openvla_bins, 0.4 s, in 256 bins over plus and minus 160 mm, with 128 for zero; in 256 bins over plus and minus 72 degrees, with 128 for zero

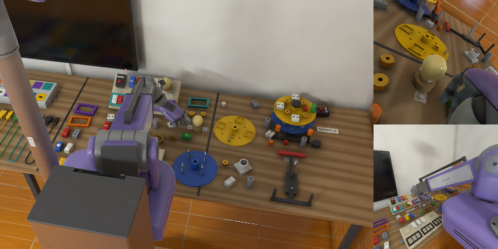R -35 -5 1784, 11 62 77, 88 30 -36, 30, tips 15 14 109, 15 81 108, 6 37 87, -9 32 78, -18 32 70. Base. Camera 1312, 0 -69 -72

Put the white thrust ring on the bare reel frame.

107 124 141 146 143 131 27 129 135 126 129 121 126 128 128 127 128 128 127 128 128 128 128 128 128
